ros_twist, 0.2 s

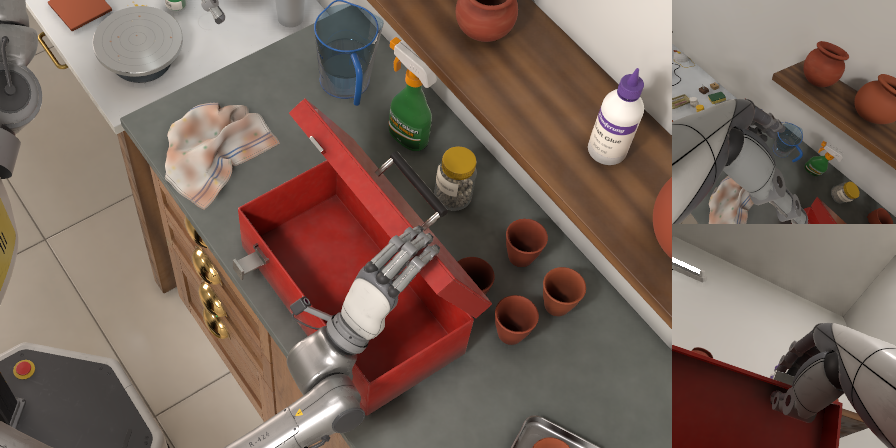R 743 131 309, 57 81 11, 6 -17 98, 23, tips 16 34 133, 24 70 134, 6 76 135, -11 71 131. L 401 429 440, 74 -8 -67, 10 -97 23, 104, tips 9 10 133, 25 -112 135, 7 -113 135, -11 -113 131. Camera 766 -678 1621, -9 53 -85, 98 19 1

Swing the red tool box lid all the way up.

right_twist: {linear: {x: 0.058, y: 0.059, z: 0.027}, angular: {x: -0.24, y: 0.16, z: -0.03}}
right_gripper: {position: 0.014}
right_thumb: {thumb_x: 0.002, thumb_y: 0.020, thumb_z: -0.001}
right_index: {index_x: 0.000, index_y: -0.012, index_z: 0.004}
right_middle: {middle_x: 0.000, middle_y: -0.008, middle_z: 0.000}
right_ring: {ring_x: 0.000, ring_y: -0.008, ring_z: 0.000}
left_twist: {linear: {x: 0.000, y: 0.000, z: 0.000}, angular: {x: 0.00, y: 0.00, z: 0.00}}
left_gripper: {position: 0.104}
left_thumb: {thumb_x: 0.000, thumb_y: 0.000, thumb_z: 0.000}
left_index: {index_x: 0.000, index_y: 0.000, index_z: 0.000}
left_middle: {middle_x: 0.000, middle_y: 0.000, middle_z: 0.000}
left_ring: {ring_x: 0.000, ring_y: 0.000, ring_z: 0.000}
